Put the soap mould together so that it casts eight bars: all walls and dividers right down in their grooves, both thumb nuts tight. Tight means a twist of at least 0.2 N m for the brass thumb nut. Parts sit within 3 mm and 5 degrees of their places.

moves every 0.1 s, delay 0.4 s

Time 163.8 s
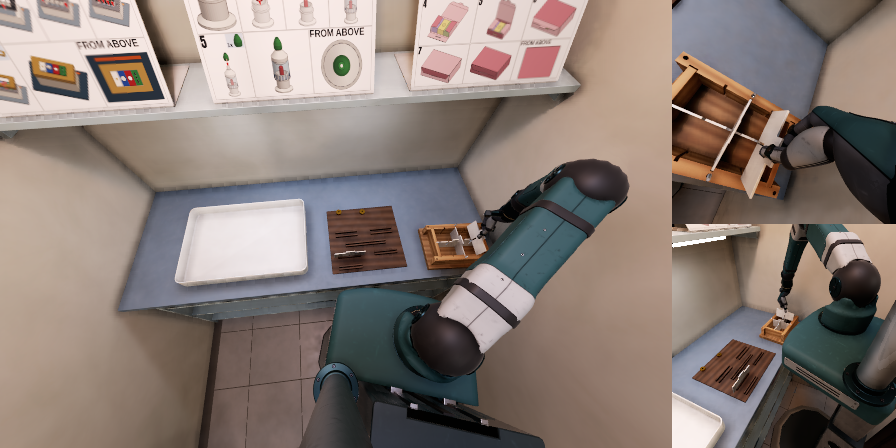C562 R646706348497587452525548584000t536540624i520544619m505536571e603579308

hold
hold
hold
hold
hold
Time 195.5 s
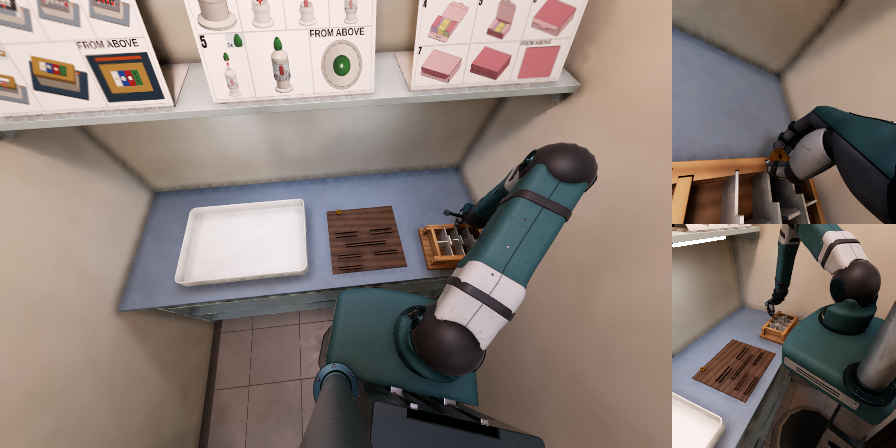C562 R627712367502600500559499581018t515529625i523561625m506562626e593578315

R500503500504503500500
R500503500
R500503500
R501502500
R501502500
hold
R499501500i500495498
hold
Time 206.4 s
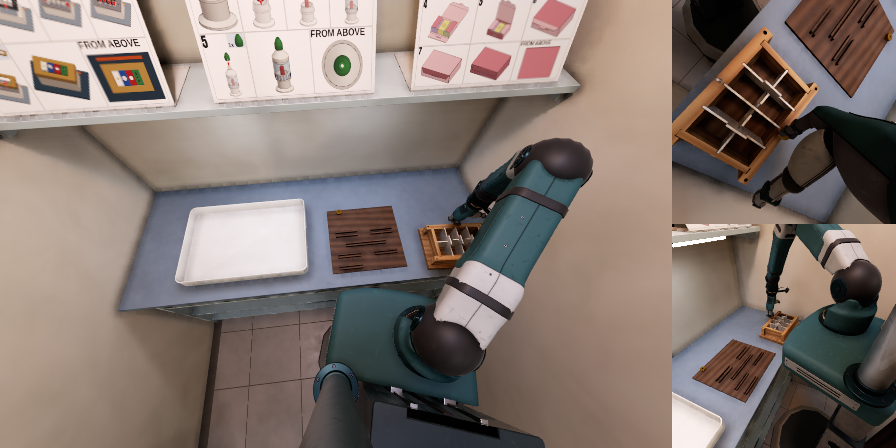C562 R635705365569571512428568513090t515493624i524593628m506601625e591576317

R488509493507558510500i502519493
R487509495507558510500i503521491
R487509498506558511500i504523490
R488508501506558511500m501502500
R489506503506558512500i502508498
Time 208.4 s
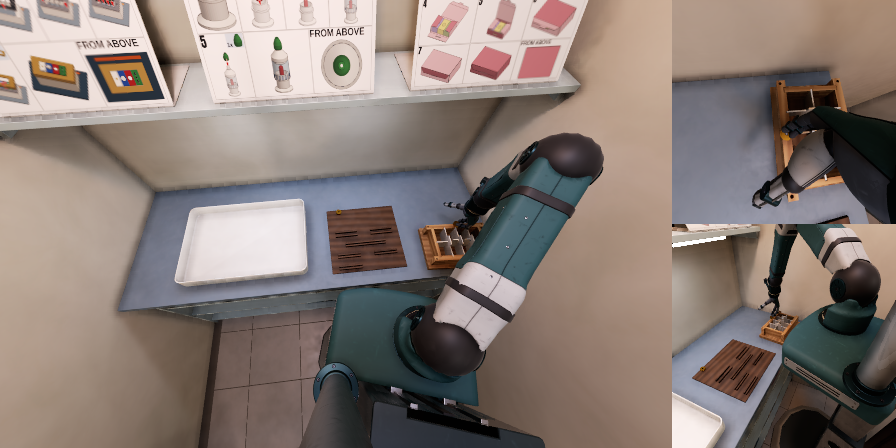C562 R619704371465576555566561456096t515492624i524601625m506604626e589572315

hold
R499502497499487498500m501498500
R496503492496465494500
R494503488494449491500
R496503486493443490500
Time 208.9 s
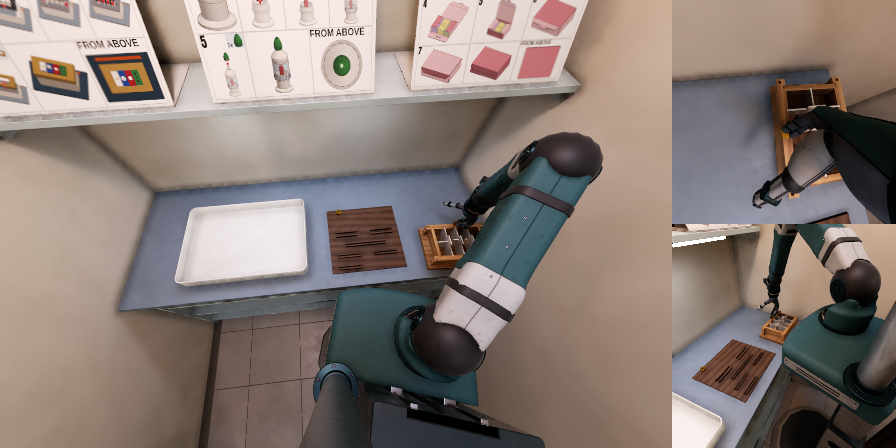C562 R619704372465576555565561456095t515493624i524601625m505603626e589572315

R499503486493442490500
R502502486493443490500
R506502487493443490500
R508501488492443490500
R510500490492442490500
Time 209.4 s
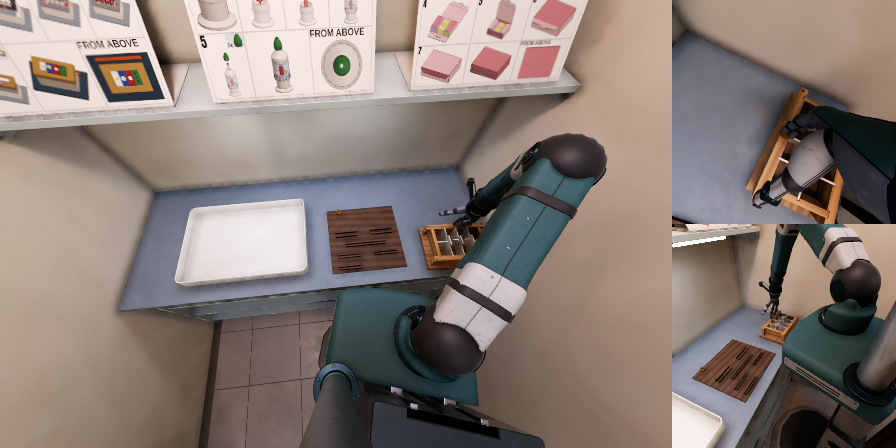C562 R616705366450585519586550503094t515493624i524601625m506601625e590572314

R513499493493442490500
R514499496493443490500
R515499499492443490500
R515498502492442490500
R514497504492443491500
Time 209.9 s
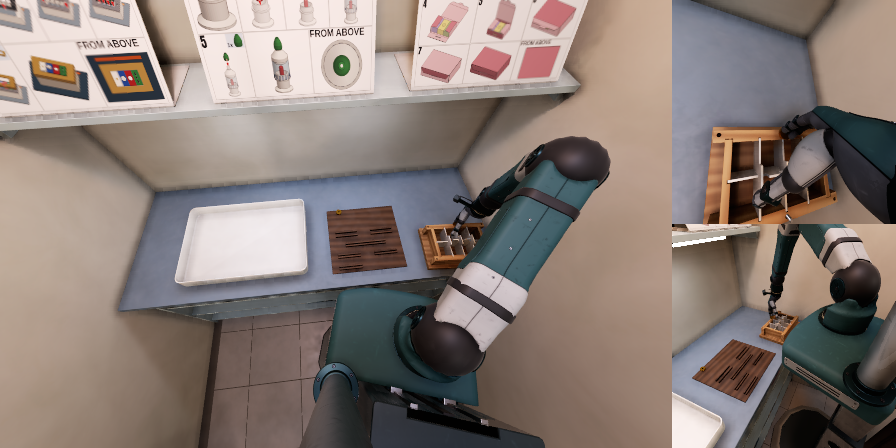C562 R621706357479591463549542577094t515493624i524601625m506601625e592573313

R512497507493443491500
R510497510493443490500
R508497512493443490500
R505497513493442490500
R503501511495455492500
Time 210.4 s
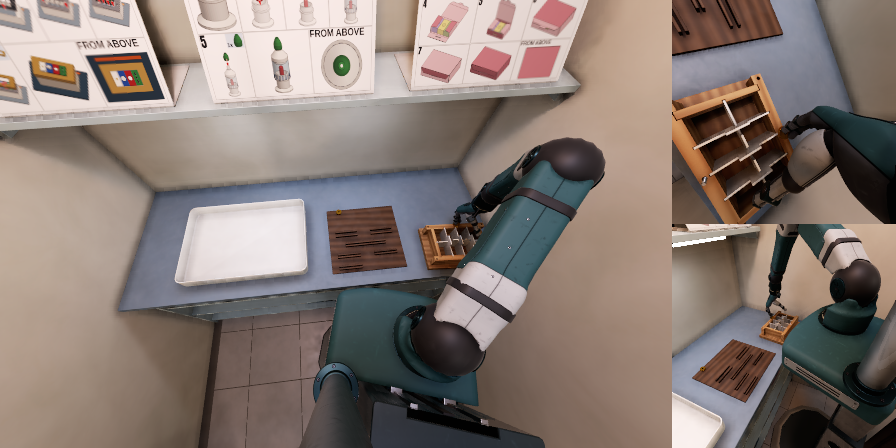C562 R631705357541583462466553578094t515493624i524601625m506601625e592574314

R502508505497478496500
R500511498501507501500
R500511491504536506500
R500510487506553509500i500507498
R497509485507558509500i501511497
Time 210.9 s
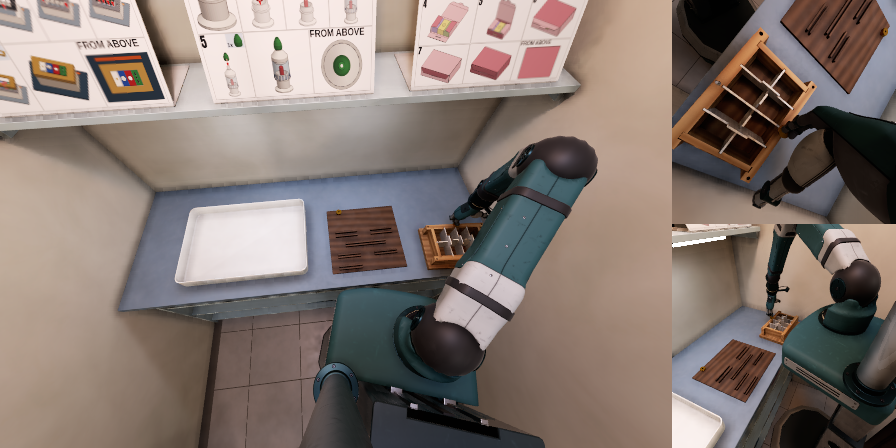C562 R635703364569572509428568516094t515493624i524601625m506601625e590575316

R494509486507559509500i501514497
R492509487507559510500i502517496m500502500
R490509490507559510500i502518496
R488509493507558510500i503519495
R487509496507558510500i504520494
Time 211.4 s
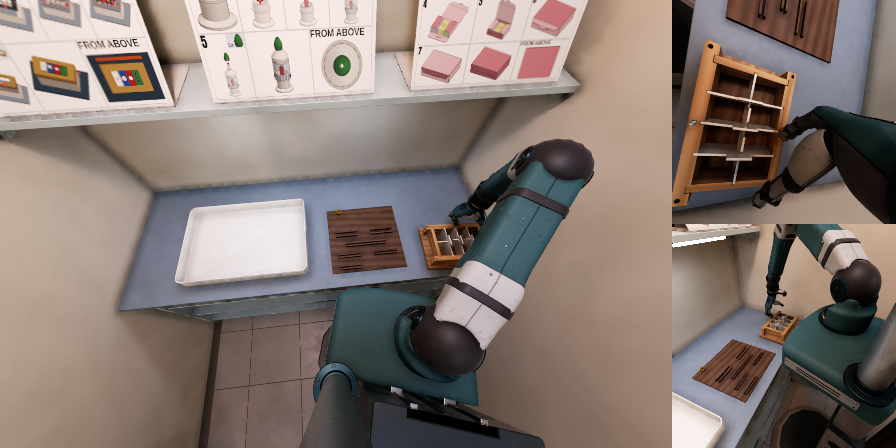C562 R633706360558578478442559557088t515492624i523591627m506600625e591576316

R487509499506558511500i505519494
R488508503506558512500i505518494
R488507506506558512500i506515495m501499500
R490506508505558512500i502500500
R491505509505558513500i499489504
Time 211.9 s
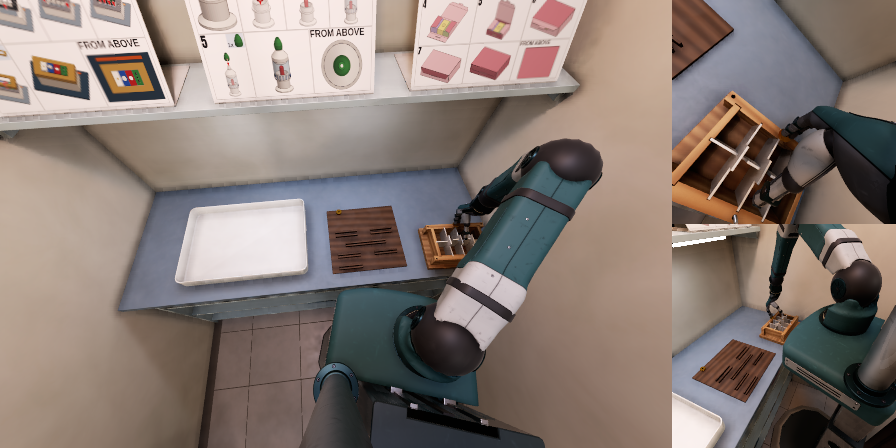C562 R624708357503590456519542589092t515492624i521597626m506602625e592575315

R493504512506558513500i498489504
R495504514506559513500i498494502m500503502
R497504515506559513500m499505502
R499503515506559513500
R499500512504546510500m499509501
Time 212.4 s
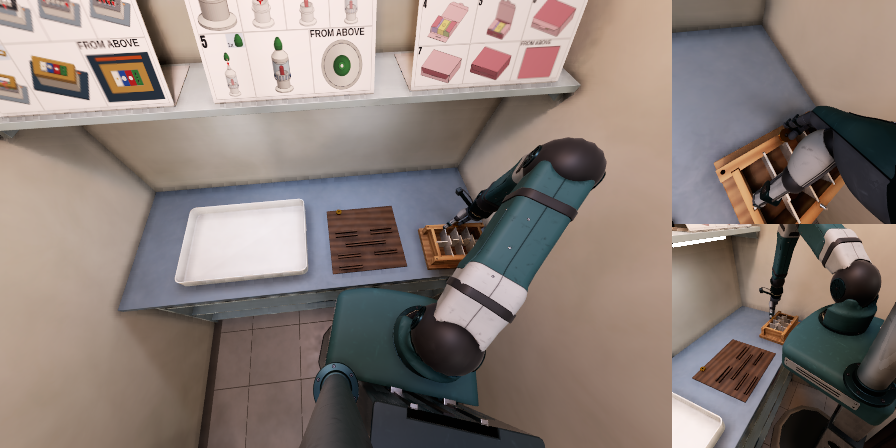C562 R618708363455589496583543536095t515493624i526607624m507599624e592574315

R496494508502523505500m498510501
R493494502499494500500m498510500
R492498495496466494500i500502499m498507500
R493502490494449491500
R495503487493444490500m500499500
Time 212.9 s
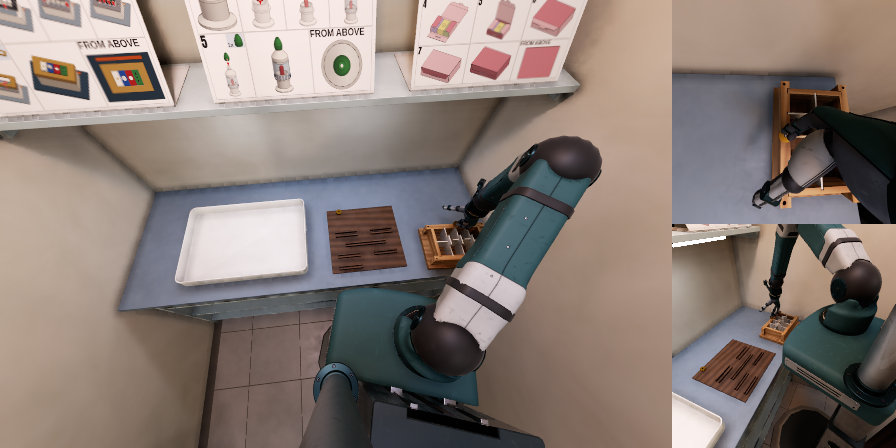C562 R620706370462578550572559463090t515493624i524599626m507596625e591573315

R499503486492443490500m501497499
R502502486492442490500m501496499
R505502487493442490500i501505498
R508501489493443490500
R510500491493443490500m500499500
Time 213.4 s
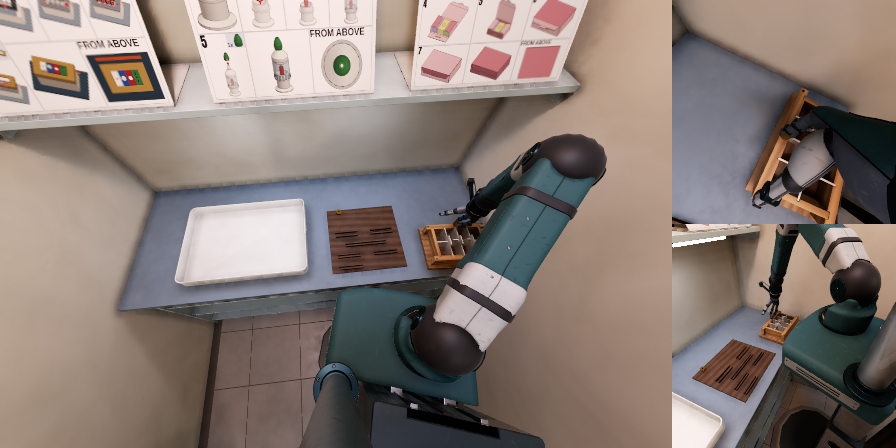C562 R616706366450585519586550503094t515492624i523597627m505606626e590572314

R512500493492443490500
R514499495492443490500
R515498498493443490500
R514498502493442490500
R514498505492442491500
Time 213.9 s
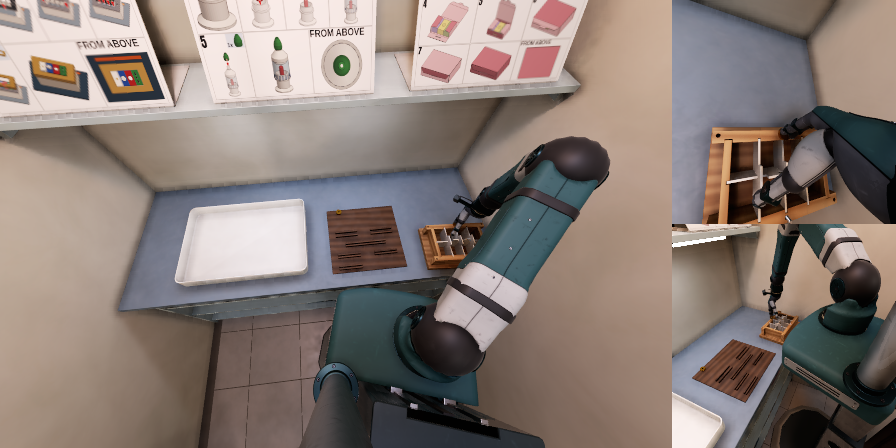C562 R621707357479591464549542577092t515493624i524597627m506602625e592573313

R513497507492443491500
R511497510493443490500
R508497512493443490500
R505497513493442490500
R503501511495455492500
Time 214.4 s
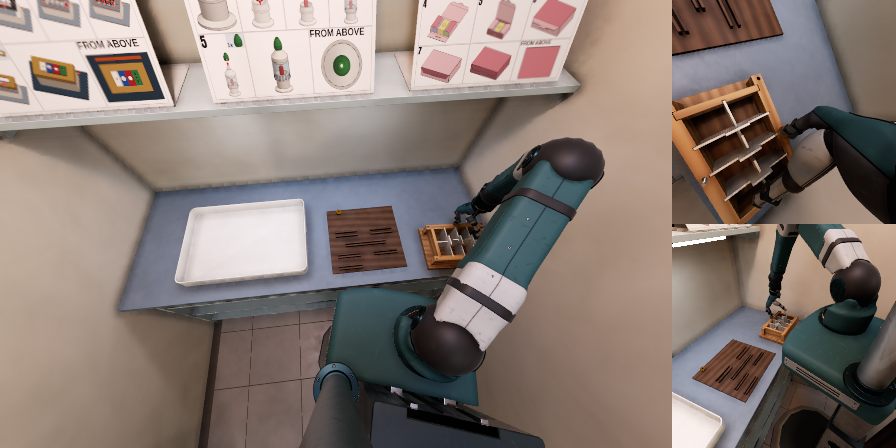C562 R631705357541583462466553578092t515493624i524597627m506601625e592574315

R501508505497478496500
R500511498501507501500
R499509491504536506500i500506498
R499509487506553509500i500510496
R496509486507558510500
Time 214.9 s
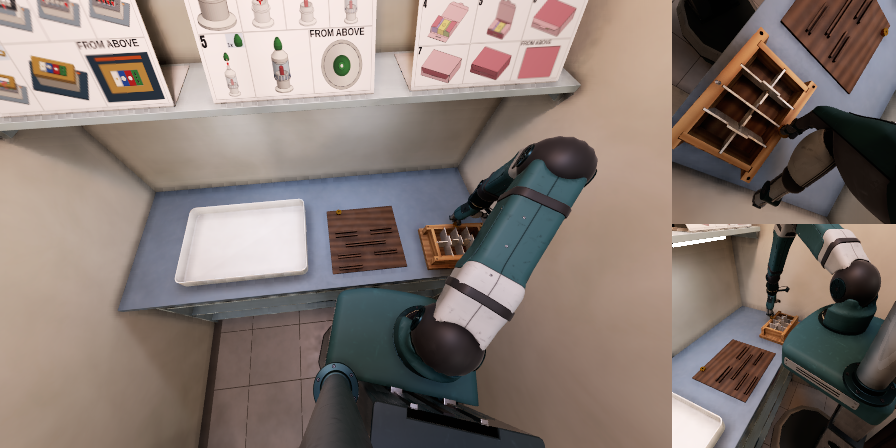C562 R636704364569572509428568516092t515493624i524597627m506601625e590575316

R493509486507558509500i501514495
R491509488507559510500i501516494
R489509491507559510500i502518493m501502500
R488509494507558510500i504522491m501501500
R487508496507558510500
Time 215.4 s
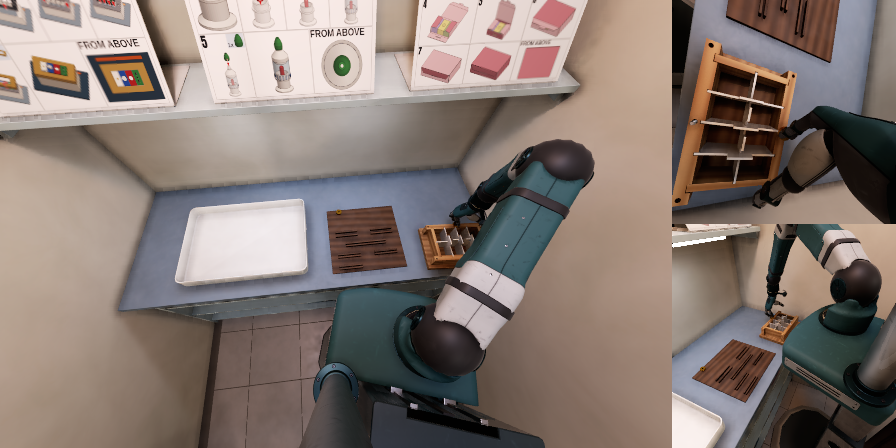C562 R634706361562577484438561550087t515493624i523590628m506600625e592576316

R487507499506558511500
R487507503506558512500i503512497m501502501
R488506506506558512500i501503500m501502501
R489505507506559512500i499493504m502503501
R491505509506559513500i498490505m502504501
